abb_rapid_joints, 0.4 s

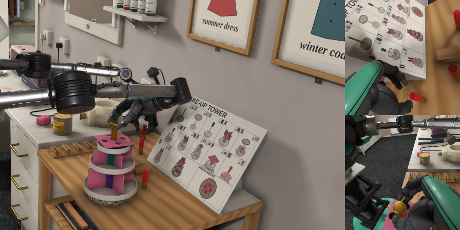R joints 116 12 -124 34 -9 115 123, 520 -107 984, -71 -11 -70, -14 99 0, 29, tips 15 25 124, 24 69 125, 7 68 125, -10 40 66, -21 40 59. L joints 96 31 -83 52 102 -57 -33, 714 171 845, 0 0 -100, -67 74 0, 29, tips 15 -25 125, 24 -69 125, 6 -69 125, -10 -40 66, -22 -39 60. Torso joints 169. Base. Camera 171 -1254 1432, 40 86 -32, 92 -38 11
T_ROB_R: MoveAbsJ [115.5,11.8,-123.7,33.5,-9.1,115.1,123.1], vmax, fine, tool0;
T_ROB_R: g_MoveTo 28.6;
T_ROB_R: Set_thumb [15.1,24.7,124.3];
T_ROB_R: Set_index [23.6,68.9,125.1];
T_ROB_R: Set_middle [6.5,67.8,124.8];
T_ROB_R: Set_ring [-9.7,40.3,66.0];
T_ROB_R: Set_little [-21.0,39.6,59.3];
T_ROB_L: MoveAbsJ [95.7,30.9,-82.7,51.7,102.3,-56.8,-33.1], vmax, fine, tool0;
T_ROB_L: g_MoveTo 29.2;
T_ROB_L: Set_thumb [14.9,-24.7,124.5];
T_ROB_L: Set_index [23.7,-68.8,125.2];
T_ROB_L: Set_middle [6.2,-68.9,125.1];
T_ROB_L: Set_ring [-10.2,-40.2,66.3];
T_ROB_L: Set_little [-21.6,-39.0,59.6];
Set_torso [168.6];
Set_base [0.0,0.0,0.0];

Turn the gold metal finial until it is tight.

T_ROB_R: MoveAbsJ [115.6,12.0,-123.7,33.8,-9.1,115.0,123.1], vmax, fine, tool0;
T_ROB_R: g_MoveTo 21.2;
T_ROB_R: Set_thumb [15.2,28.4,124.3];
T_ROB_R: Set_index [23.6,64.0,125.1];
T_ROB_R: Set_middle [6.5,68.2,125.0];
T_ROB_R: Set_ring [-9.8,40.3,65.6];
T_ROB_R: Set_little [-20.8,39.6,59.2];
T_ROB_L: g_MoveTo 29.5;
T_ROB_L: Set_thumb [15.1,-24.5,124.5];
T_ROB_L: Set_middle [6.1,-69.0,125.0];
T_ROB_L: Set_ring [-10.2,-40.2,66.4];
T_ROB_L: Set_little [-21.2,-39.3,60.1];
Set_base [0.0,-0.1,0.0];
